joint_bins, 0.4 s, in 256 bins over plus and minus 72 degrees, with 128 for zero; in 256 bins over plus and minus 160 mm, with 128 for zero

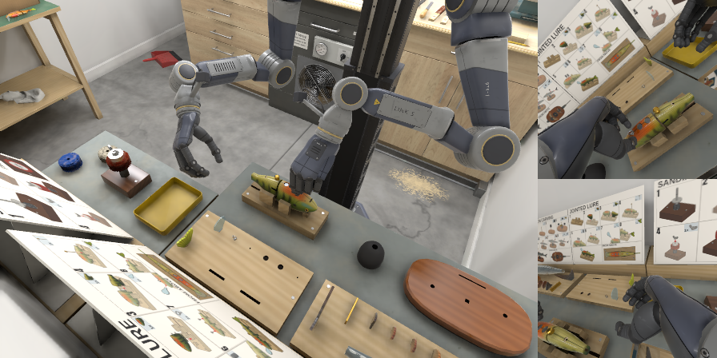R joints 48 9 -26 91 57 -75 -7, 482 -182 986, 0 75 -67, 100 0 0, 38, tips 15 20 124, 21 73 125, 4 73 125, -13 74 121, -28 76 110. L joints 39 39 -99 111 6 -84 64, 413 39 979, 0 -1 -100, -100 10 0, 8, tips 15 -31 124, 16 -63 125, 7 -44 71, -10 -41 65, -22 -39 60. Torso joints 725. Base. Camera 878 237 1569, -56 -35 -75, -55 84 2

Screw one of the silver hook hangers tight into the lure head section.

128 128 128 128 128 128 128 102 128 128 128 128 128 128 128 128 128 128 128 128 128 128 128 128 128 128 128 128 128 128 8 128 125 128 128 131 128 128 129 131 128 128 128 128 128 128 128 128 128 128
